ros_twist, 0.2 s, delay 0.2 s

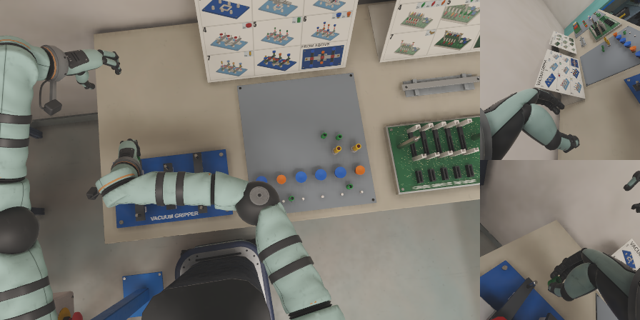R 513 121 119, -1 -1 -100, 100 -3 -1, 5, tips 13 30 104, 20 47 105, 5 48 104. L 662 124 296, 0 0 -100, -49 87 0, 50, tips 13 -8 105, 20 -71 106, 5 -71 106. Base. Camera 308 -125 1042, 17 -2 -99, -15 -99 0

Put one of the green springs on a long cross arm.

right_twist: {linear: {x: -0.003, y: 0.009, z: -0.008}, angular: {x: 0.00, y: 0.00, z: 0.00}}
right_gripper: {position: 0.000}
right_thumb: {thumb_x: 0.000, thumb_y: -0.011, thumb_z: 0.004}
right_index: {index_x: 0.000, index_y: 0.000, index_z: 0.000}
right_middle: {middle_x: 0.000, middle_y: 0.005, middle_z: 0.003}
left_twist: {linear: {x: 0.000, y: -0.002, z: 0.000}, angular: {x: 0.00, y: 0.00, z: 0.00}}
left_gripper: {position: 0.050}
left_thumb: {thumb_x: 0.000, thumb_y: 0.000, thumb_z: 0.000}
left_index: {index_x: 0.000, index_y: 0.000, index_z: 0.000}
left_middle: {middle_x: 0.000, middle_y: 0.000, middle_z: 0.000}
cmd_vel: {linear: {x: 0.000, y: 0.000}, angular: {z: 0.00}}
